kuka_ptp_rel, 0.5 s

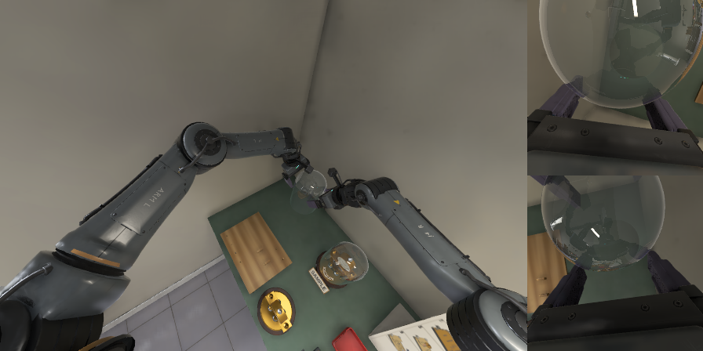R joints 83 7 -103 55 -46 10 -103, 650 42 223, 21 44 -87, 91 -42 0, 94. L joints 93 14 -134 50 -32 32 -151, 703 161 216, 19 -30 -93, -86 40 -31, 94. Torso joints 656. Base. Camera 221 40 880, 49 32 -81, 55 -84 0

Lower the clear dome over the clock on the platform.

R: PTP_REL {A1 -0.01, A2 0.04, A3 0.01, A4 0.09, A5 0.00, A6 -0.04, A7 0.02}
L: PTP_REL {A1 0.01, A2 0.03, A3 0.01, A4 0.09, A5 0.00, A6 -0.05, A7 0.01}
SET_base({forward -10.6, left -3.4, turn_left 0.59})
